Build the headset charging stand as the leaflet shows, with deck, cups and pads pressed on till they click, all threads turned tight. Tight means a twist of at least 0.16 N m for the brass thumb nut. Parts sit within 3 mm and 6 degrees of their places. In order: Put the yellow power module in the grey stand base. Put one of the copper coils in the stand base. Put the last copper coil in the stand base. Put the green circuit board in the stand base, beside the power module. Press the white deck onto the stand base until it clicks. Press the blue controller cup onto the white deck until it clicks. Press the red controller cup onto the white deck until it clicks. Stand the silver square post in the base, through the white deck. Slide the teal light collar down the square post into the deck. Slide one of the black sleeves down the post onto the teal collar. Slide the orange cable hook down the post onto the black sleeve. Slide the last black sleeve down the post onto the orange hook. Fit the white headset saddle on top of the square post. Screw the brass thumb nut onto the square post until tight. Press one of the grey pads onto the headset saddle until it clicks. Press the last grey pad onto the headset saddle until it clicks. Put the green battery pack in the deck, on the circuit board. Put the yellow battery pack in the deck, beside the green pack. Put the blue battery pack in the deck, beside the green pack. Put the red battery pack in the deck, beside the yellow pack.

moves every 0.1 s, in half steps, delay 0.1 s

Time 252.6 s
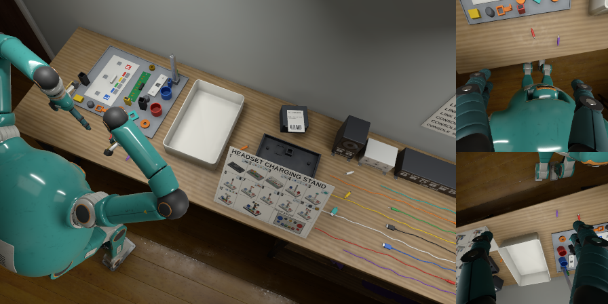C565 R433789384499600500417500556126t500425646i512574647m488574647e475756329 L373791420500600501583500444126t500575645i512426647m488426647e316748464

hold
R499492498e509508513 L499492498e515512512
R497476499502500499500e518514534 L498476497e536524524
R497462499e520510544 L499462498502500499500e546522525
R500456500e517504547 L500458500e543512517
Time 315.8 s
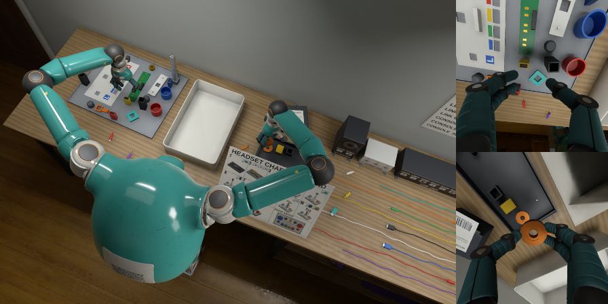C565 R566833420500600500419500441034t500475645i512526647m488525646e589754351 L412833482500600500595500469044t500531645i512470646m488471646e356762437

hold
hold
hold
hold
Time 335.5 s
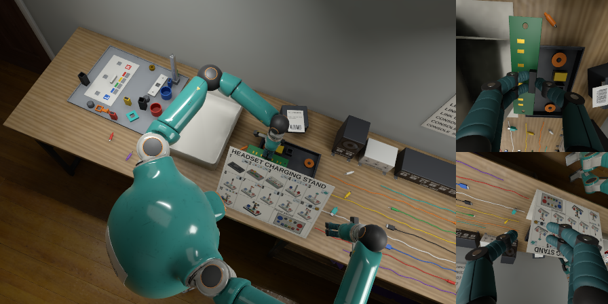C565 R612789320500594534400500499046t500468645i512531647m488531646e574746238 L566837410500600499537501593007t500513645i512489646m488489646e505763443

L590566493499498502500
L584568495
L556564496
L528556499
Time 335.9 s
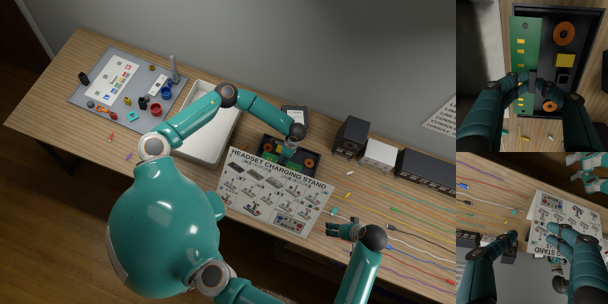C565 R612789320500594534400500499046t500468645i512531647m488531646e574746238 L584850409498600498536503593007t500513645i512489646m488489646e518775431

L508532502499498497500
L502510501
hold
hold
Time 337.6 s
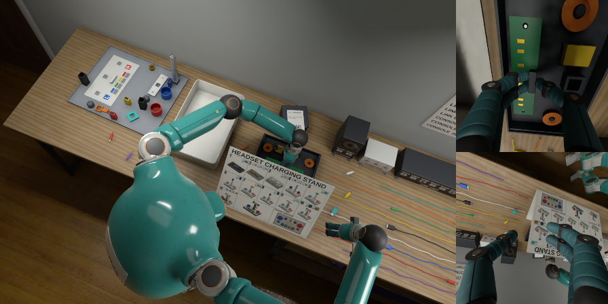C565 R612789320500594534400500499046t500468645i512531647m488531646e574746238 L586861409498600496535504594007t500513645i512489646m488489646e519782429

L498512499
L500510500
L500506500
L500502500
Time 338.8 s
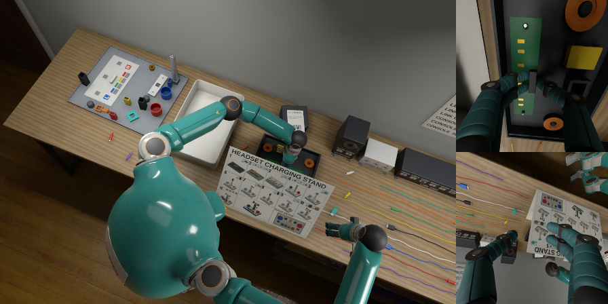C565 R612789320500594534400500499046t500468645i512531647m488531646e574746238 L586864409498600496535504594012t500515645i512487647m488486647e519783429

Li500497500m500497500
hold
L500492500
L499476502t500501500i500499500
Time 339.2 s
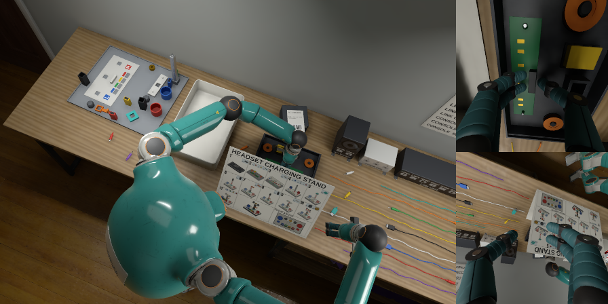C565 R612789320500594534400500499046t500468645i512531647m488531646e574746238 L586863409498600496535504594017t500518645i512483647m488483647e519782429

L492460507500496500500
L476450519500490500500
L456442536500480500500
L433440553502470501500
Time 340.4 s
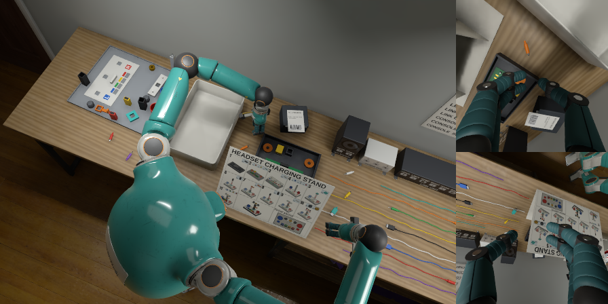C565 R612788320500594534400500499046t500468645i512531647m488531646e574746238 L546830440501600500476500597018t500518645i512483647m488483647e475757457

L481526515501492503500
hold
L499504502500500500500
hold
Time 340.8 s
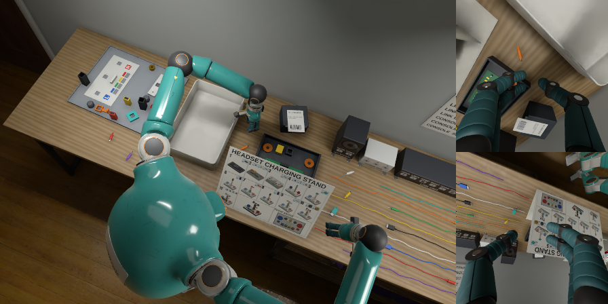C565 R612789320500594534400500499046t500468645i512531647m488531646e574746238 L543833441500600500473500596018t500518645i512483647m488483647e473758458

hold
B500501502
B500504509
B499509518
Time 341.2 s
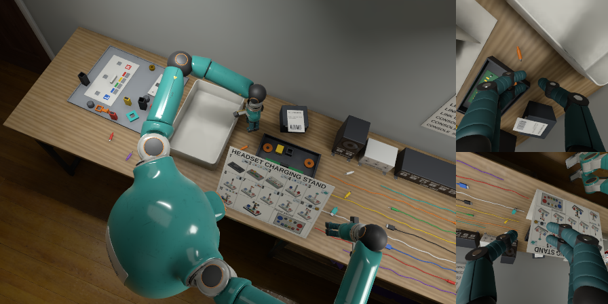C565 R612789321499594534400500498046t500468645i512531647m488531646e575746240 L542833442500600500472500596018t500518645i512483647m488483647e472758458

B498514527
B497518536
B496522544
B496526552
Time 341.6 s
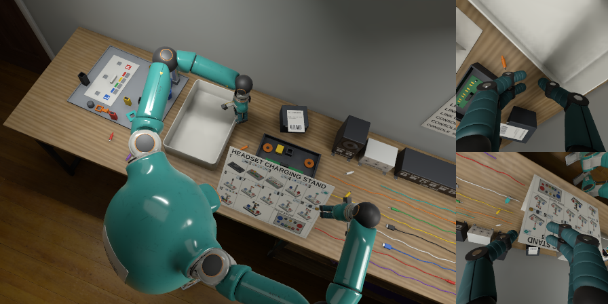C565 R607789342496594534401500488046t500468645i512531647m488531646e578746257 L524833455500600500462500593018t500518645i512483647m488483647e453758464

B495529558
B495532564
B494534568
B493536572
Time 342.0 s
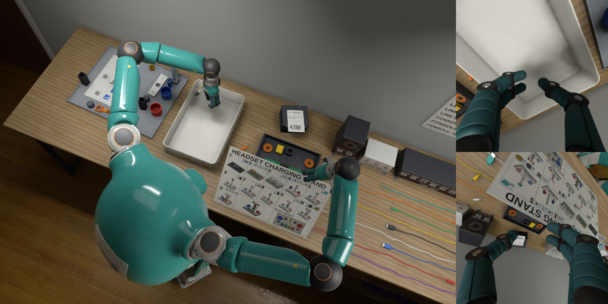C565 R592789379490594532405500469046t500468645i512531647m488531646e580746289 L490833474500600500446500584018t500518645i512483647m488483647e418758469

B493537573
B493537574
B493536574
B494536573
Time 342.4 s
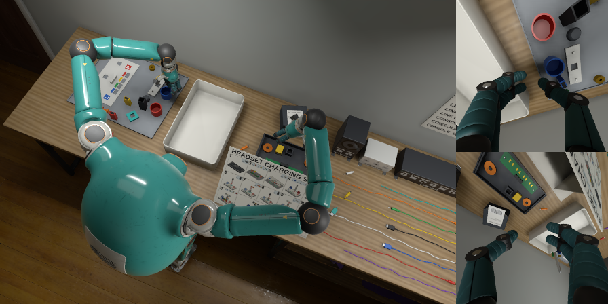C565 R566789417483594529414500449046t500468645i512531647m488531646e574746327 L445833487500600500428500570018t500518645i512483647m488483647e376758465

B494535570
B494533566
B495530561
B496527554
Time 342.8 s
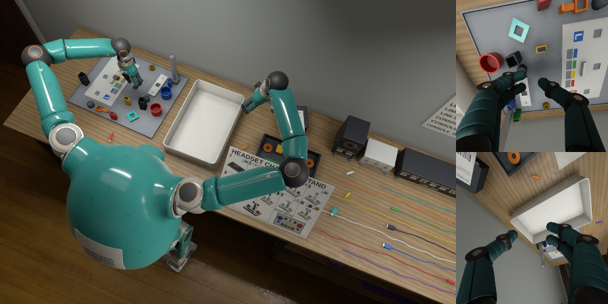C565 R535788445478594525426500433046t500468645i512531647m488531646e562746358 L403833490500600500416500554018t500518645i512483647m488483647e340758455

B496524548
B497520540
B498516532
B498511522
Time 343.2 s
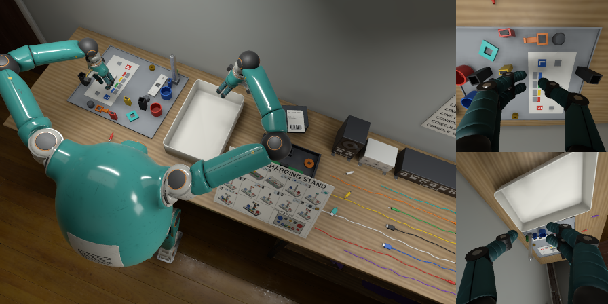C565 R514788459475594522435500424046t500468645i512531647m488531646e551746377 L377833487500600500410500543018t500518645i512483647m488483647e319758445

B499506513
hold
hold
hold
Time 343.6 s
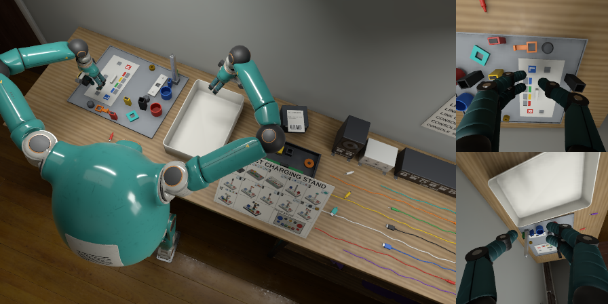C565 R511789461474594521437500423046t500468645i512531647m488531646e549746380 L373833486500600500409500541018t500518645i512483647m488483647e316758443

hold
hold
L503510516t500501500i500499500m500499500
L508522537
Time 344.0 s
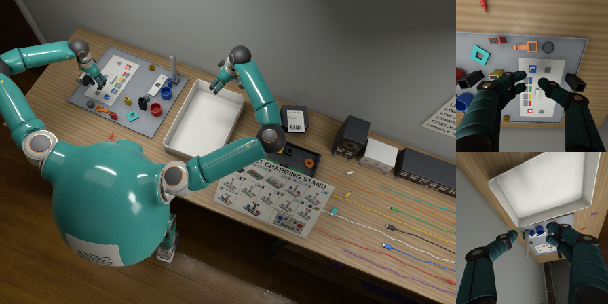C565 R510788461474594522437500423046t500468645i512531647m488531646e549746380 L373834487500600500409500541019t500519645i512483647m488483647e316758443

L512536557
L513544571
L515550583
L516552589
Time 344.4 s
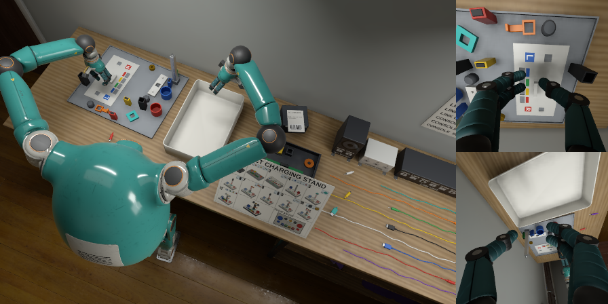C565 R511789461474594521437500423046t500468645i512531647m488531646e549746380 L376843502500600499409500541020t500519645i512482647m488482647e326766451

L517554580
L514556569
L507554543502498502500
L502546518
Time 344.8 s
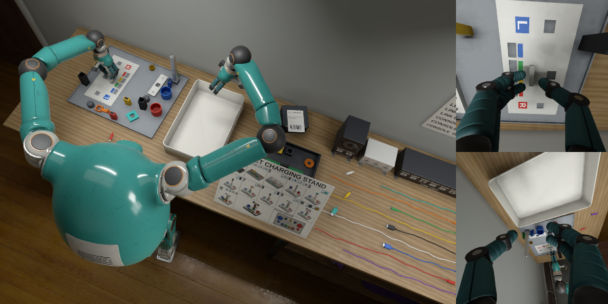C565 R511789461474594521437500423046t500468645i512531647m488531646e549746380 L379854517500600499409500540020t500519645i512482647m488482647e340776457

L499528506
hold
hold
hold
L502514500500500498500
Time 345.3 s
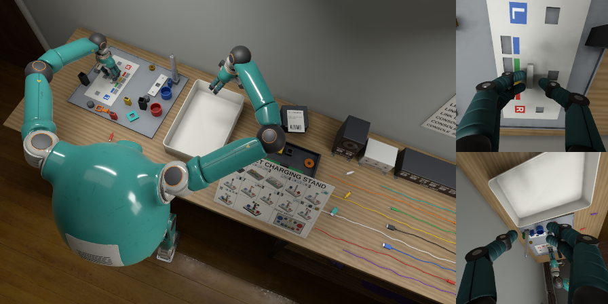C565 R511789461474594521437500423046t500468645i512531647m488531646e549746380 L379858517500600500408500540020t500519645i512482647m488482647e341778457

L506526499498500498500
L506530499
L502522500
L500512500
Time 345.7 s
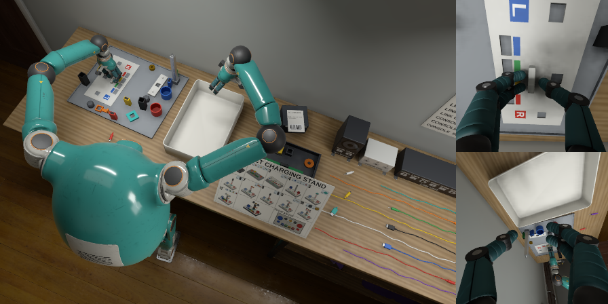C565 R511789461474594521437500423046t500468645i512531647m488531646e549746380 L380863517500600499408501540020t500519645i512482647m488482647e343782457

hold
L500500500
hold
Rt500496500i500504500m500505501 Lt500496501i500505500m500505500
Rt500492500i500508500m500508501 Li500506500
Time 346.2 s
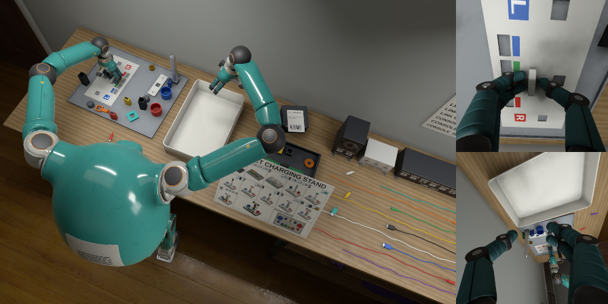C565 R511789461474594521437500423048t500467645i512532647m488532646e549746380 L380864517500600499408501540019t500519645i512483647m488483647e343782457

Ri500507500m500507500 Lt500495500i500506500m500506500
Lt500494500i500506500m500506500
Lt500494500i500502500m500506500
Lt500498499i500503499m500502499
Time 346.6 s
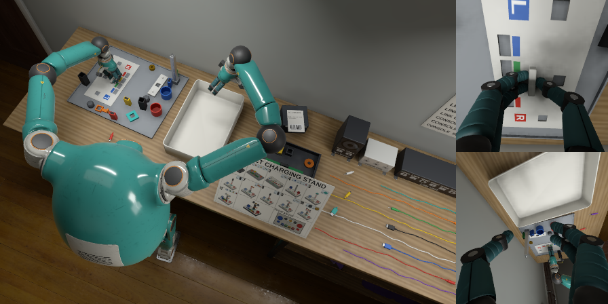C565 R511789461474594521437500423062t500460645i512538647m488539646e549746380 L380864517500600499408501540009t500514647i512487648m488488648e343782457

Lt500488494i500511495m500510495
Lt500478488i500519491m500518491
R496502501 L500498500t500472483i500524488m500523488
R482516510 L500484500
R461534520 L500464500
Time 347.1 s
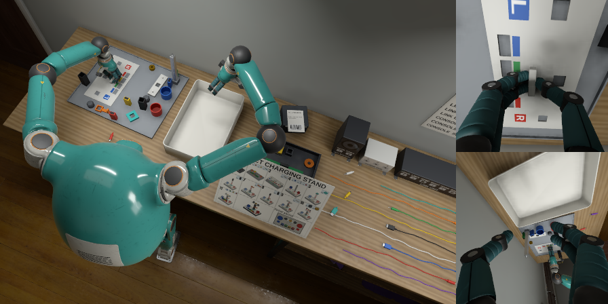C565 R510789462474594522437500423062t500460645i512539647m488539646e549746381 L380864517500600499408501540006t500512645i512489647m488489646e343781457

R439552533 L500442502
R421566543 L500424500500502500500
R412576547 L488406490500506500500
R408578550 L475394477500512500500
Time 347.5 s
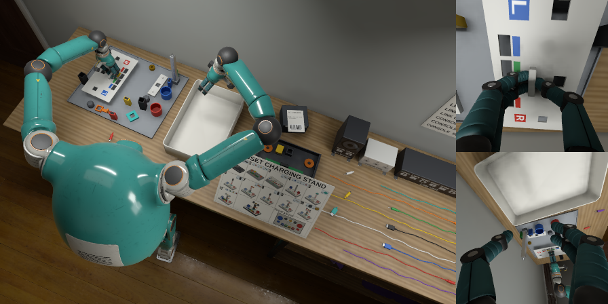C565 R496801469474594521437500423062t500460645i512539647m488539646e544749394 L379850517500600499409501541006t500512645i512489647m488489646e339773456

R406578550e453520579 L460392463500520500500e437430470
R406580548 L449398453500526500500e431434461
R408578550 L447402450500526500500
R406578550502500502500 L447398450500526500500
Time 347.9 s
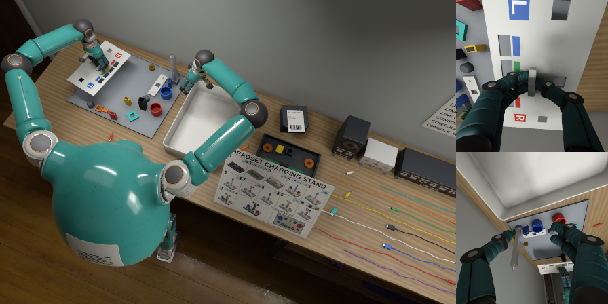C565 R476819480474594521437499423062t500460645i512539647m488539646e532755411 L370828508500600500416500555005t500512645i512489647m488489646e324759448

R406580550 L447402450498528500500
R408580550 L447400450498528500500
R410578549 L449402451498526500500
R421576543502500500500 L454416455498524500500
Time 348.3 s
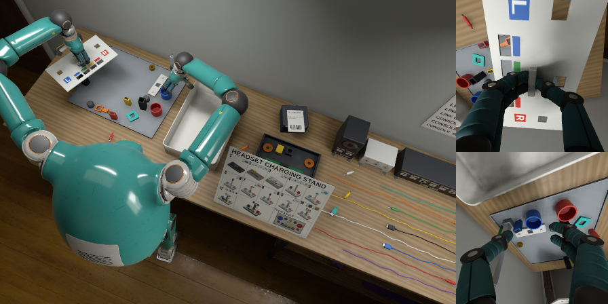C565 R456836492473594521437499423062t500460645i512539647m488539646e515765426 L359806497500600501429500570005t500512645i512489647m488489646e312750437

R447570529 L464460467498518500500
R477558515 L479502480500510500500
R495534505 L492512491500504500500
R500512502
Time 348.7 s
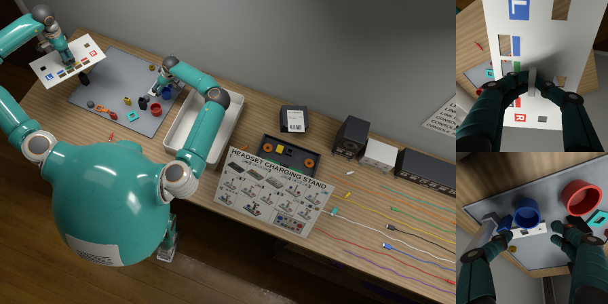C565 R446850497474594521437500422062t500460645i512539647m488539646e507774430 L352800491500600501437500578005t500512645i512489647m488489646e307750432

hold
L500500500
hold
hold
R502498500
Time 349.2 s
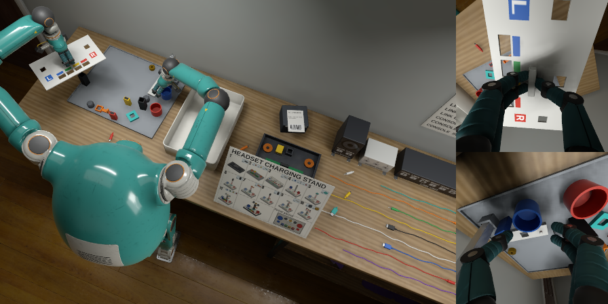C565 R446850497474594521437500423062t500460645i512539647m488539646e507774430 L352800491500600500437500578005t500512645i512489647m488489646e307750432

hold
hold
hold
R509512502502500502500
R517524505
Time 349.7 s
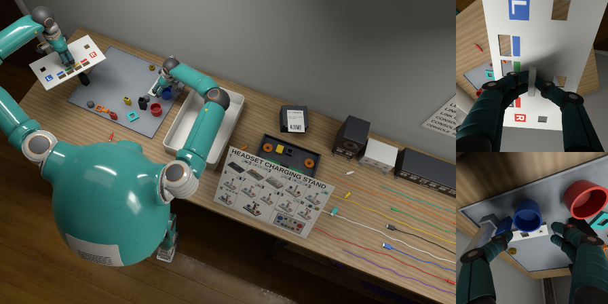C565 R446850497474594522437500423062t500460645i512539647m488539646e507774430 L352800491500600500437500578005t500512645i512489647m488489646e307749432

R515532503
R504530501
R500528498
R500522500
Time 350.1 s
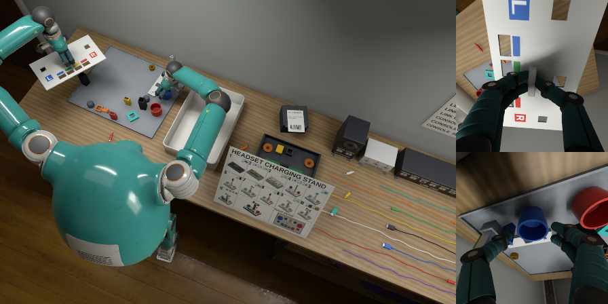C565 R448857498473594522437500423062t500460645i512539647m488539646e508778430 L352800491500600500437500578005t500512645i512489647m488489646e307750432

R500512500
hold
hold
hold
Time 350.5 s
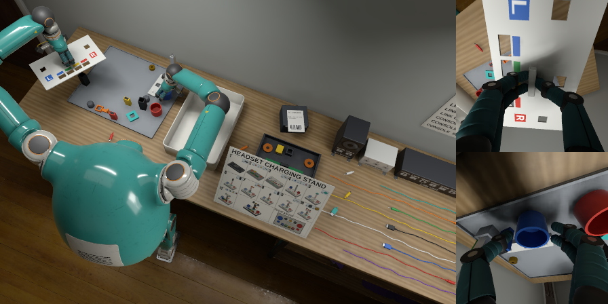C565 R448859498473594522437500423062t500460645i512539647m488539646e507779430 L352800491500600500437500578005t500512645i512489647m488489646e307750432

Rt500508500i500492500m500492500
Rt500503500i500498500m500498500
Rt500513498i500490499m500490499
Rt500505500i500495500m500495500
Rt500501500i500495500m500495500
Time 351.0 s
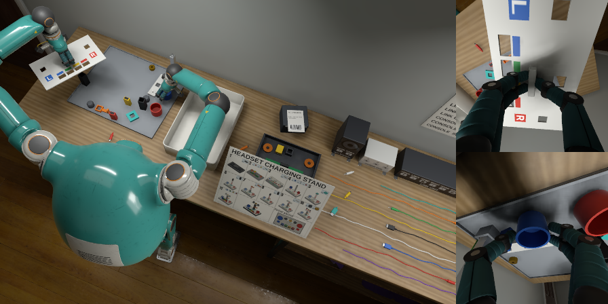C565 R448859498473594522437500423048t500467645i512533647m488533646e507779430 L352800491500600500437500578005t500512645i512489647m488489646e307750432

Rt500509499i500493499m500494499
Rt500521494i500485496m500486497
Rt500532488i500477493m500478494
R500492500
